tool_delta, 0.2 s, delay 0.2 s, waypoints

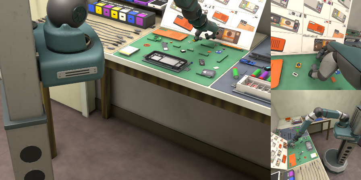R 298 746 1664, -11 91 39, 95 -1 30, 12, tips 17 28 107, 17 67 108, 6 43 74. Base. Camera 767, 0 51 86, 100 0 0

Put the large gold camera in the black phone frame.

R506495503502494492493t500505500i500495500m500500500 B500500500
